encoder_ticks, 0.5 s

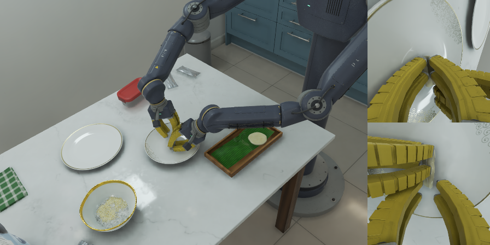R joints 77 15 -110 39 -88 79 -46, 738 -177 36, -10 19 -98, 65 -73 -21, 22. L joints 48 0 -57 54 -148 46 68, 766 -132 22, 50 -53 -68, 42 -54 73, 3. Camera 1169 663 986, -37 -62 -69, -80 59 -10
2922,2217,797,2489,1043,2951,1526,22,2596,2047,1402,2658,361,2567,2821,3

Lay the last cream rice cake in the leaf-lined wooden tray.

2913,2197,782,2470,1027,2942,1505,0,2595,2045,1402,2653,360,2563,2820,6
